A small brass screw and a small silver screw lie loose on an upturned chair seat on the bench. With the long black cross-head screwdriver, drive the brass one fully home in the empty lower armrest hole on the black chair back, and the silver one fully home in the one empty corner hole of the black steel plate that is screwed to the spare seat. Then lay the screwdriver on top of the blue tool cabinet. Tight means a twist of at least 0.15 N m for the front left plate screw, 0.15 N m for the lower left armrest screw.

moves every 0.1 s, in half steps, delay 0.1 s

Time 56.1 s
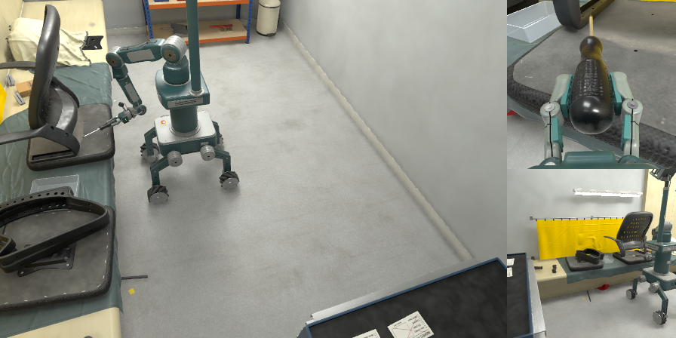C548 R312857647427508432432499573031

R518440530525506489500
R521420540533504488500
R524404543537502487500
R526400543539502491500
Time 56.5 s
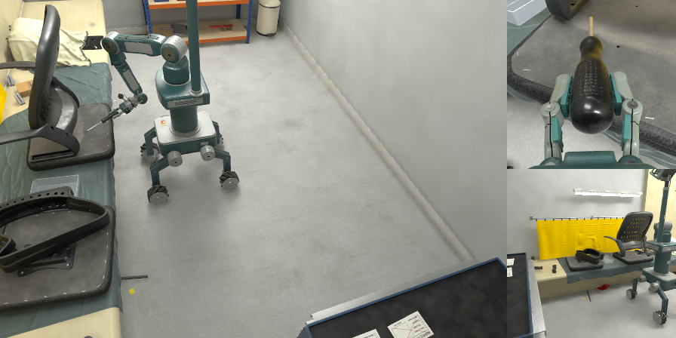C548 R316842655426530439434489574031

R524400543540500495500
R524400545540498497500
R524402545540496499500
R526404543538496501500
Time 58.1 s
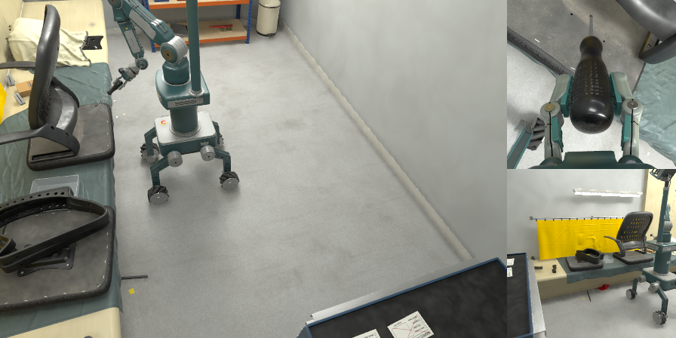C548 R325806671429558461432454556031

B502524500
B502531501
B503537501
B503543501
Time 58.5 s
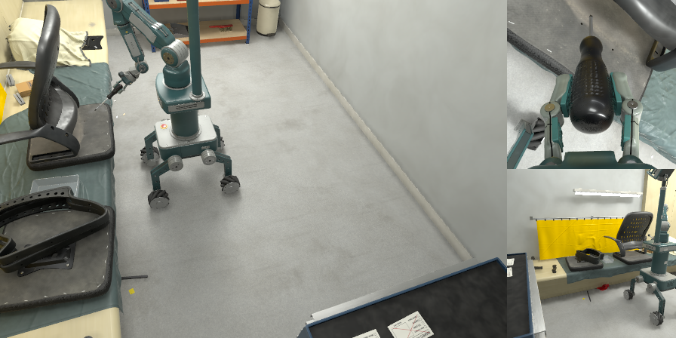C548 R328806660429558461432454556031

B504548501
B504553501
B505557501
B505561501
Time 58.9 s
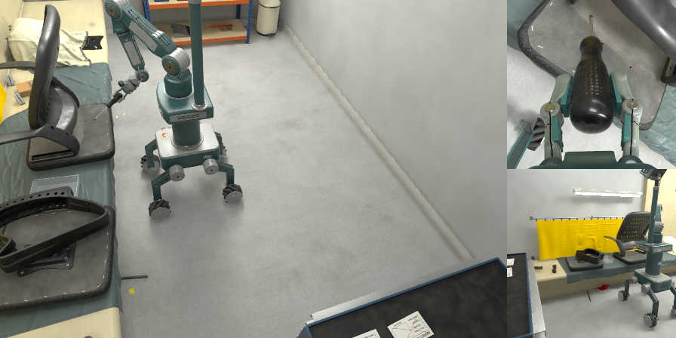C548 R333806639429558461431453556031

B505564501
B505568501
B505570501
B505571501
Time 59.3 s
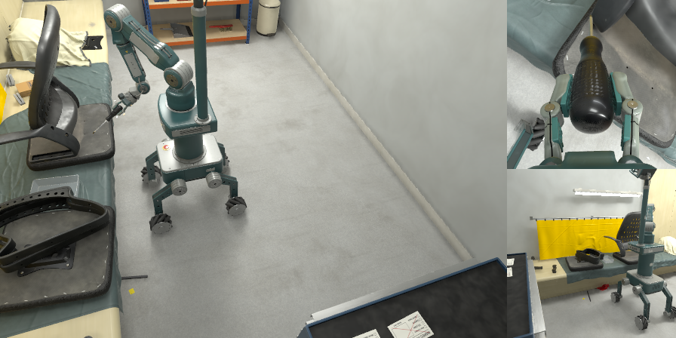C548 R339806611429558461431453556031

B506572501
B506573501
B506572501
B505570501
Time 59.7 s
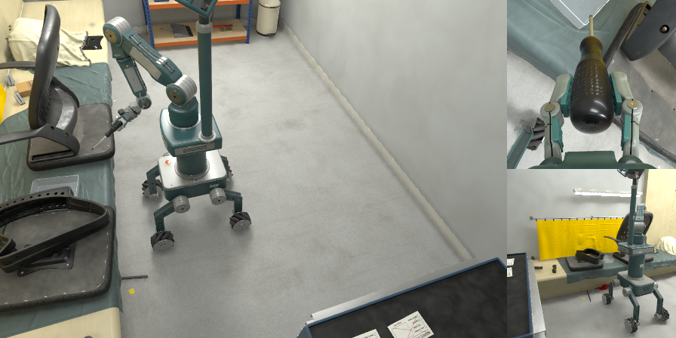C548 R347806579429558461431453556031

B505568501
B505566501
B505563501
B505559501
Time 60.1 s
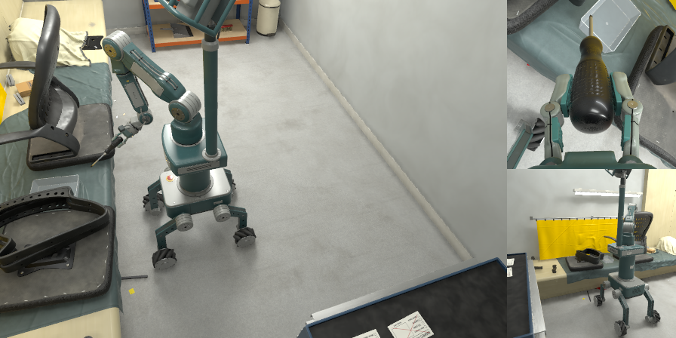C548 R354806550429558461431453555031

B504555501
B504550501
B503545501
B503539501
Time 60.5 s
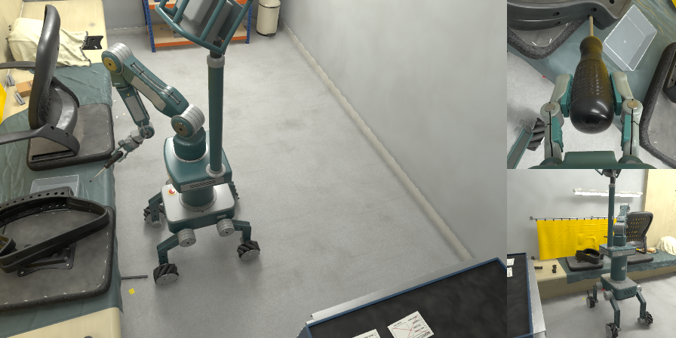C548 R360805527429558461431453555031

B503533501
B502527500
B501520500
B501513500
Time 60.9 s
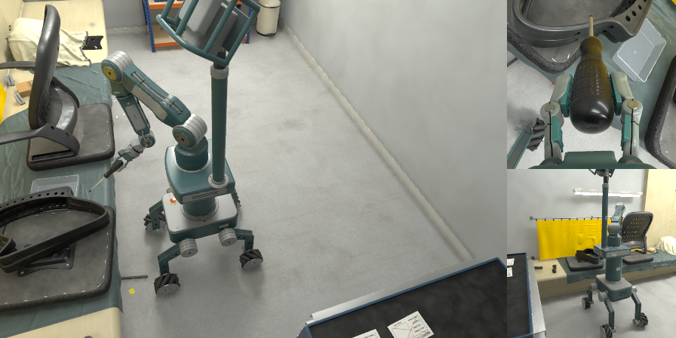C548 R363805514429558461431453555031

B501506500
hold
hold
R487496522507494509500
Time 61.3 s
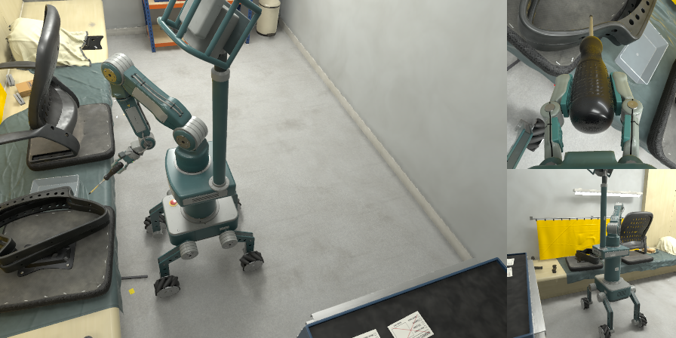C548 R364806512429558460431453555031

R471494542516486518500
R458494568527476525500
R451494591536470532500
R451496603543468535500
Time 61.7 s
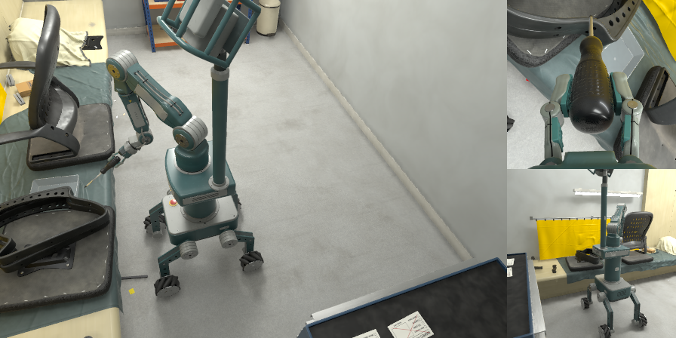C548 R355805526426553459434433533031

R455496605547466534500
R459496606551464532500
R459496606555462531500
R457496600558458531500
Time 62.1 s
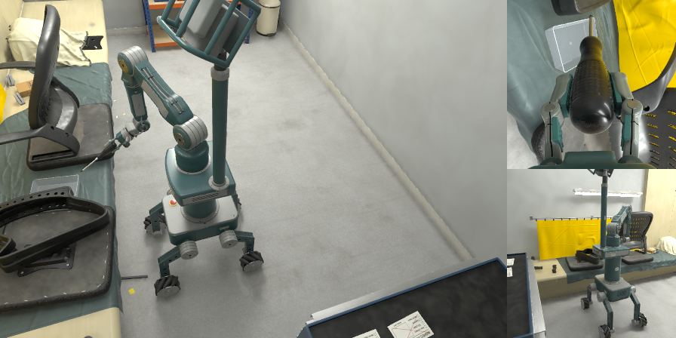C548 R346805549425550458450414486031

R454496595562454530500
R454496595564452530500
R454498597566452530500
R456498597566454526500
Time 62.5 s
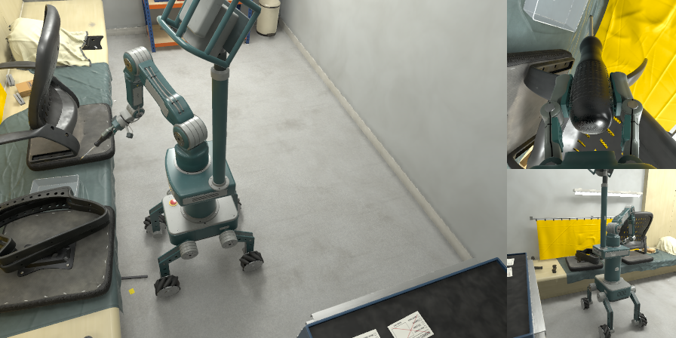C548 R336805570429555456483426435031

R457498600566454524500
R456496597565454522500
R456494595565456522500
R464492579555464517500
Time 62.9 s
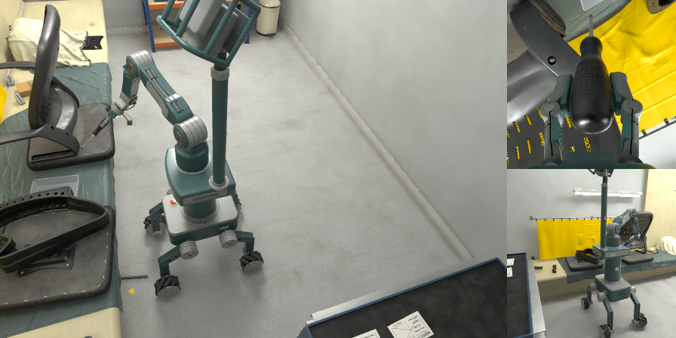C548 R326805592434564461522467408031

R474494560542474513500
R481494539529482508500
R487492524519488506500
R493494511510494503500
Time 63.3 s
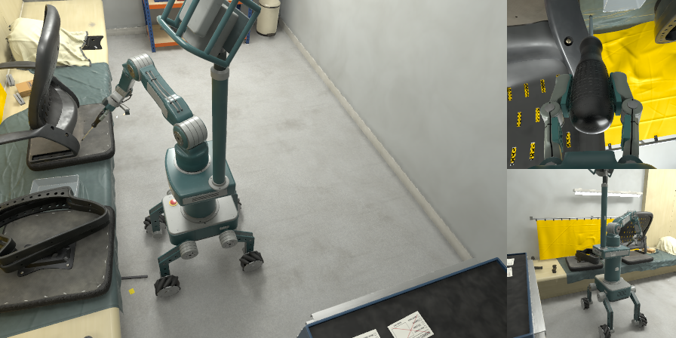C548 R321805602435568467538491408031

hold
R502496498
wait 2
R502496500
R492496501501502504500
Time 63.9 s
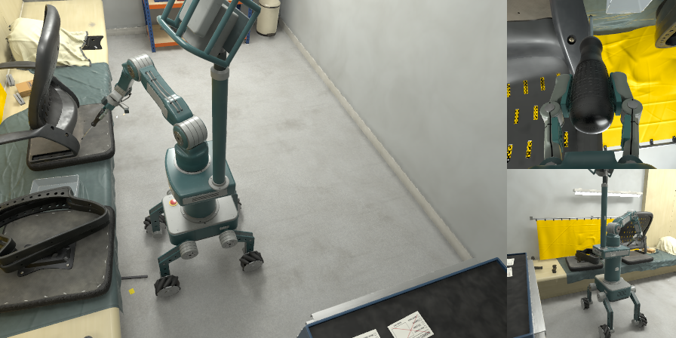C548 R321805602435569467538493408031

R472494504501506510500
R458492503502510516500
R452492504504510518500
R458496503504510514500
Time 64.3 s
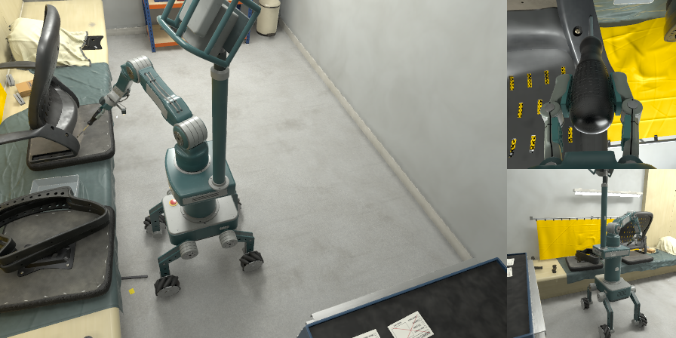C548 R314804603428563471534497406031

R468502500501506508500
R482502498501502506500
hold
R500496498
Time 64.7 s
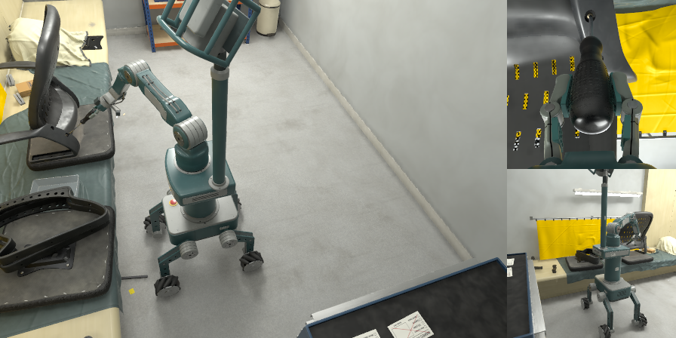C548 R308805604424560475531500405031

hold
hold
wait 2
R504494497
hold
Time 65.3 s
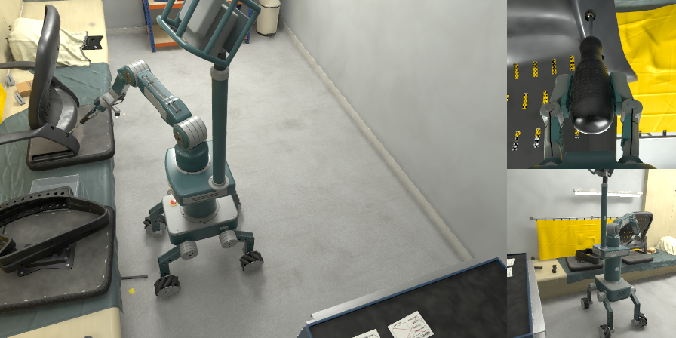C548 R308805603424559475531500405031

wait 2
R502496500
R500498502
hold
R498498498
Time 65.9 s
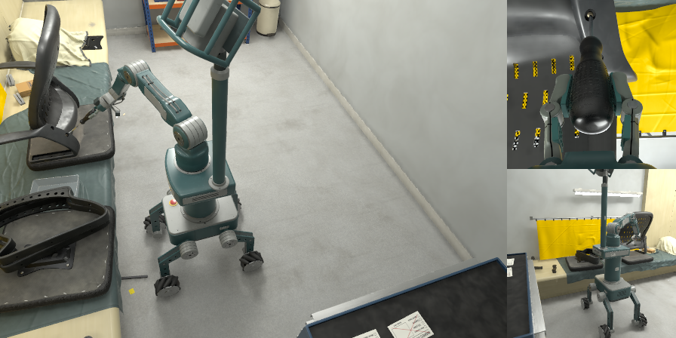C548 R307805604424560475531500405031

R496498499
R496500497
R497500496
R497500496
